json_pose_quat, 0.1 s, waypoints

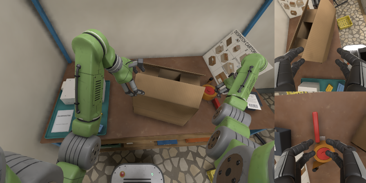R 540 -529 132, 1 1 -100, -2 100 1, 32, tips 18 -25 146, 18 23 145, -18 22 145, -18 -22 145. L 451 -8 362, 21 -52 -83, -96 3 -26, 90, tips 18 53 146, 18 -53 147, -18 -53 146, -18 53 147. Base. Head 0 55. Camera 106 -2 784, 57 0 -82, 0 -100 0
{"right": {"position": [0.540, -0.529, 0.132], "rotation": [0.004, -0.009, 1.000, 0.006], "gripper": 0.032, "thumb": [0.018, -0.025, 0.146], "index": [0.018, 0.023, 0.145], "middle": [-0.018, 0.022, 0.145], "ring": [-0.018, -0.022, 0.145]}, "left": {"position": [0.451, -0.008, 0.362], "rotation": [0.099, 0.641, -0.711, 0.274], "gripper": 0.090, "thumb": [0.018, 0.053, 0.146], "index": [0.018, -0.053, 0.147], "middle": [-0.018, -0.053, 0.146], "ring": [-0.018, 0.053, 0.147]}, "base": [0.000, 0.000, 0.000], "head": [-0.001, 0.960]}

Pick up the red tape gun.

{"right": {"position": [0.527, -0.541, 0.122], "rotation": [0.000, -0.027, 1.000, 0.000], "gripper": 0.038, "thumb": [0.018, -0.026, 0.147], "index": [0.018, 0.027, 0.147], "middle": [-0.018, 0.026, 0.147], "ring": [-0.018, -0.027, 0.147]}, "left": {"rotation": [0.099, 0.641, -0.710, 0.273], "gripper": 0.089, "thumb": [0.019, 0.053, 0.147], "middle": [-0.018, -0.053, 0.147]}, "base": [0.000, 0.000, 0.001]}
